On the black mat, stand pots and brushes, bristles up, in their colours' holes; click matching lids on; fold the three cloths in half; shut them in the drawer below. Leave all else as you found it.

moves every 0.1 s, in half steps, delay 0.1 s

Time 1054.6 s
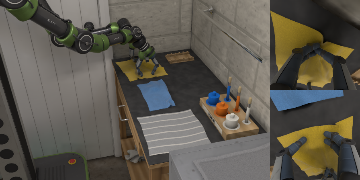C532 R508703629499600499400499491046t500468645i512531647m488532647e434625566 L493704669498600499584502554000t500507641i512505644m488498641e397646635

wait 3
R499500497502500501500
R503502499502498501500
R503504499
R502506501
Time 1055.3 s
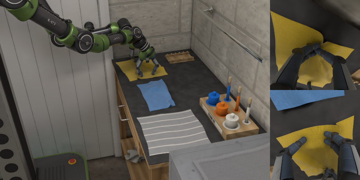C532 R508703629499600500401499490046t500468645i512532647m488532647e435625566 L493704669498600499584502554000t500507641i512505644m488498641e397646635

hold
Rt500499500i500498500
Ri500497500m500498500
hold
R499504497t500498501i500496500
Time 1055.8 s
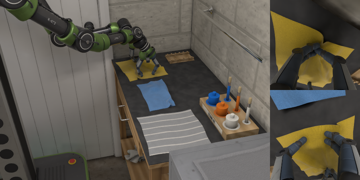C532 R508703630498600500401498490047t500469645i512533647m488532647e435624567 L493704669498600499584502554000t500507641i512505644m488498641e397646635

Rm500497500
Ri500495500
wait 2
R498504499501500498500t500504501i500493500m500494500
Rt500505500i500494500
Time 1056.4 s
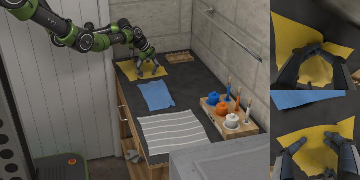C532 R508703630499600500401499490046t500469646i512533647m488530647e435624566 L493704669498600499584502554000t500507641i512505644m488498641e397646635

R498504499502500496500t500505500i500499500
Rt500507500m500495500
Rt500506500m500495500
Rt500506500m500494500
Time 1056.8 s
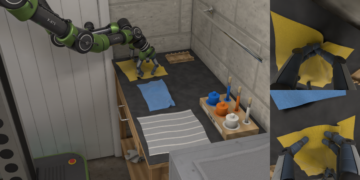C532 R508703630500600500401500490036t500476646i512532647m488526647e434625566 L493704669498600499584502554000t500507641i512505644m488498641e397646635

Rt500506500m500498500
Rt500506500m500499500
Rt500506500
Rt500506500
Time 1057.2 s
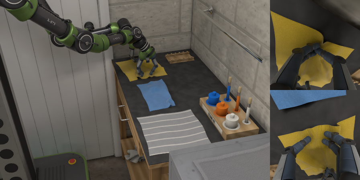C532 R508703630500600500401500489030t500481646i512532647m488526647e434625566 L493704669498600499584502554000t500507641i512505644m488498641e397646635

Rt500507500
Rt500507500
Rt500507499
Rt500508499
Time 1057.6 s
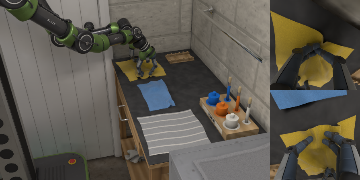C532 R509703630500600501401500489025t500488647i512533647m488526647e434625566 L493704669498600499584502554000t500507641i512505644m488498641e397646635

Rt500508499
R497504497t500506500
Rt500506500
Rt500506497i500494499m500493498
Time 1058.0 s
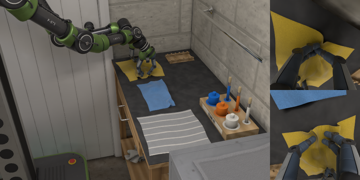C532 R509703630500600501401500489016t500496646i512532647m488526647e434625566 L493704669498600499584502554000t500507641i512505644m488498641e397646635

Rt500516491i500484497m500484496
Rt500523484i500476494m500476492
R499504497t500520485i500476493m500480492
Rt500516489i500484495m500482493
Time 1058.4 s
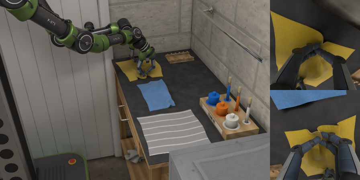C532 R508703630500600500401500490000t500507640i512521645m488517645e434625566 L493704669498600499584502554000t500507641i512505644m488498641e397646635

Ri500485495
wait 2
R497490497 L498490499
R495478496t500516489 L496478498
R489464495 L493462495
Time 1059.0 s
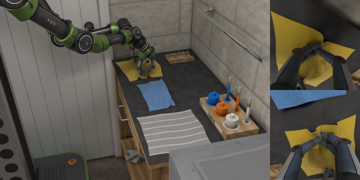C532 R508702630500600500401500490000t500507640i512519644m488517645e434626565 L493703669498600499584502554000t500507641i512505644m488498641e396646635

R482452492500498500500m500482493 L487450490
R475446487500496500500 L481444488
R470446483500496500500i500486495 L477444484
R468448482500494500500 L475446483
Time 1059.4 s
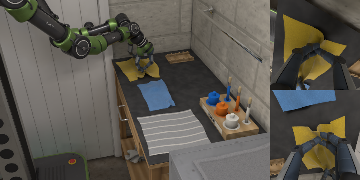C532 R505694628500600500401500488000t500508640i512519644m488517645e429631561 L491694668499600499584501554000t500507641i512505644m488498641e394647634

R467452482500494500500m500481493 L471450481
R467454482500494500500 L469450481
R465454481500494500500 L470450479
R465452481500494500500 L468452478
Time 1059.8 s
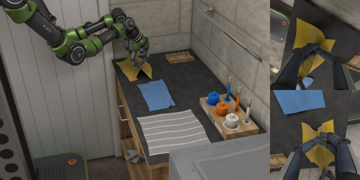C532 R499686625501600501401501485000t500507640i512519644m488517645e424636557 L486686665499600499584501554000t500507641i512505644m488498641e390648632

R462454477497494501500 L466454477
R461458475 L465456475
R459462474499496502500 L461460473
R458468471 L458466471
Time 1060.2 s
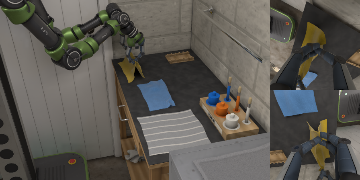C532 R493679622501600500402501482000t500507640i512519644m488517645e420639553 L480678661499600500584501554000t500507641i512505644m488498641e386649631

R456470471 L454470470
R452474469 L453474467
R452474469 L455474468
R450476468 L452478469
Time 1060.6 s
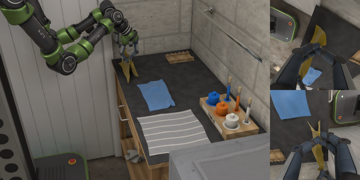C532 R485674617500600500402500481000t500507640i512519644m488517645e415643549 L473674656499600500584501554000t500507641i512505644m488498641e380650629

R450480468 L452480469
R450486468 L450486470
R448492469 L448492469
R445500470 L445500470
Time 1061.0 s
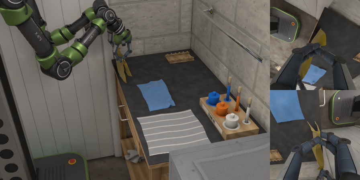C532 R477671612500600500402500481000t500507640i512519644m488517645e410646544 L464671651499600500584501554000t500507641i512505644m488498641e373651627

R447506471 L447506471
R449514472 L448514474
R450522475 L452520475
R458532480 L458532480
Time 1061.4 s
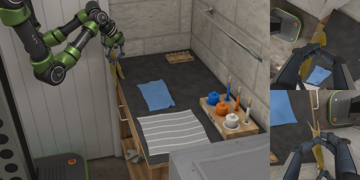C532 R468674607500600500402500481000t500507640i512519644m488517645e404648538 L456673646499600499584502554000t500507641i512505644m488498641e363651625

R468542484 L468542484
R480546490 L480546490
R490546494 L490546494m500507497
R494538498 L494538498
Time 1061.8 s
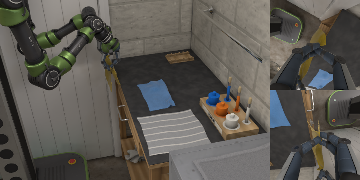C532 R464681605500600500402500481000t500507640i512519644m488517645e401650533 L452681645498600499584502554000t500507641i512505644m488498641e356651624

R496530498 L496530498
L498516499
hold
R498502499
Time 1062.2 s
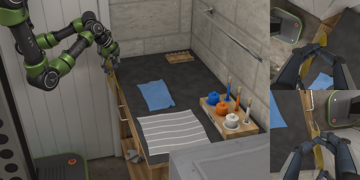C532 R464685605500600500402500481000t500507640i512519644m488517645e400650532 L451685645498600499584502554000t500507641i512505644m488499641e355651624

hold
hold
hold
hold
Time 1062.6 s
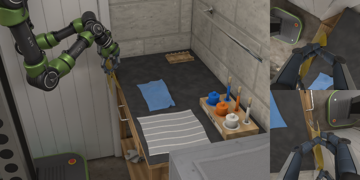C532 R464685605500600500402500481000t500507640i512519644m488517645e400650532 L451685645498600499584502554000t500507641i512505644m488499641e355651624

R499498497
hold
hold
hold
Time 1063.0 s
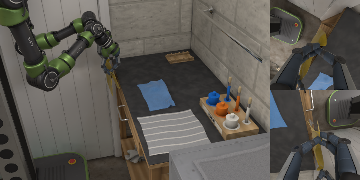C532 R464685605500600500402500481000t500507640i512519644m488517645e400650532 L451685645498600499584502554000t500507641i512505644m488499641e355651624

hold
hold
hold
hold
R505504504 L504504502
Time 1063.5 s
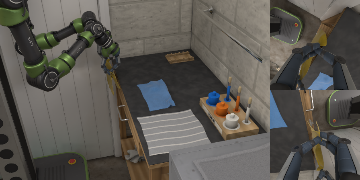C532 R464685605500600500402500481000t500507640i512519644m488517645e400650532 L451685645498600499584502554000t500507641i512505644m488499641e355651624

R512508507 L512510507
R522514514 L521518513
R527520518501500498500 L528520516
R533522520 L533524518
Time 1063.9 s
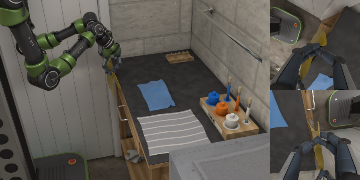C532 R466686606500600500402500481000t500507640i512519644m488517645e401650534 L453686646498600499584502554000t500507641i512505644m488499641e357651624

R535522519 L535524521
R536520517 L535522519
R538520518 L535520519
R538518518 L538518518503500499500
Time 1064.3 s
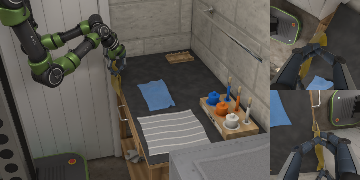C532 R473691610500600500402500481000t500507640i512519644m488517645e405648538 L460691650498600499584502554000t500507641i512505644m488499641e364651625

R540516519 L539516516
R541516517 L541514515
R541514515 L541514515
R542514513 L541512515
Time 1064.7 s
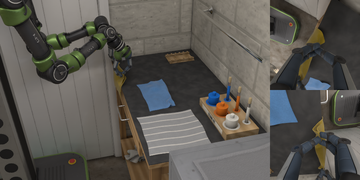C532 R479694613500600500402500481000t500507640i512519644m488517645e409646542 L466694652498600500584502554000t500507641i512505644m488499641e369651626

R542512513 L544512514
R542510513 L544512514m500507496
R542510513 L544510514
R544510514 L542510513
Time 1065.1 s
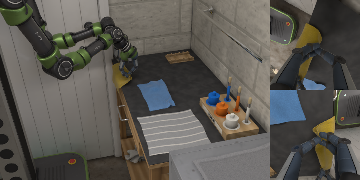C532 R487696616500600500402500481000t500507640i512519644m488517645e415643547 L475697656498600500584502554000t500507641i512505644m488499641e378651628

R545510512 L542508513
R545506512 L545506512
R545506512 L545506512
R543506512 L545506512
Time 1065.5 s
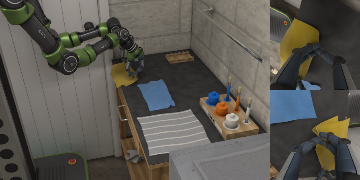C532 R495698619500600500402500481000t500507640i512519644m488517645e420640552 L482698658498600500584502554000t500507641i512505644m488499641e385649630

R546504510 L545504512
R546504510 L545504512
R546504510 L544504510
R541504511 L541504511
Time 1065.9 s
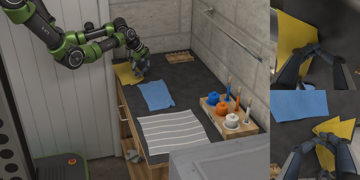C532 R503699621500600500402500481000t500507640i512519644m488517645e427635556 L490700660498600500584502554000t500507641i512505644m488499641e393647632

R536504508 L536504508
R528502505 L529502508
R520500504 L522500505
R512498503 L512500503
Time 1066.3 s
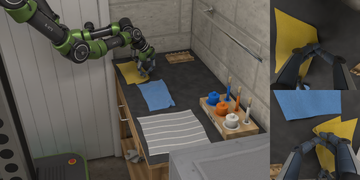C532 R509701623500600500402500481000t500507640i512519644m488517645e431631559 L497701662498600500584502554000t500507641i512505644m488499641e399645633

hold
R501498498
L499498497
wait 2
R499500497t500512492i500488496m500484494 L499500497t500486493i500512493m500504498
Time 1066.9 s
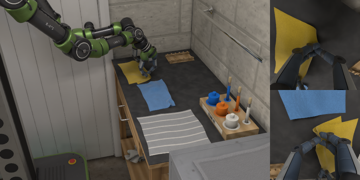C532 R511701623501600500402501481000t500507640i512519644m488517645e432631559 L498701662498600500584501554000t500507641i512505644m488499641e400645633

R498502499t500493501i500497499m500495498 L501500498t500500499i500494499m500491502
Rt500472505i500507501m500508501 L503500499t500517504i500479502m500477505
R501500498t500467505i500511502m500514502 L506498500t500524505i500472503m500477505
R503500499t500470504i500512502m500515502 L510498502t500522504i500476503m500478503
R505498498t500482501m500509501 L513498501i500480501
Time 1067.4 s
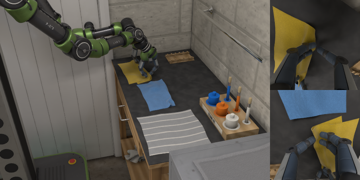C532 R511701623501600500402501481018t500487644i512523645m488521646e432630560 L499701663498600500584501554016t500519644i512490645m488482645e400644633

R506498500 L514498502
R509498499i500501500 L514498502i500493500
R511498500 L516496503
R511496500 L514496502
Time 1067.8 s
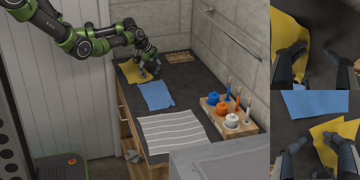C532 R512701624501600500402501481044t500469645i512530646m488530647e433629560 L501701663498600500584501554043t500531646i512471647m488470646e403643634

R513492501 L514492502
R511490500 L511490500
R509482499 L508482501
R504474500 L504474500
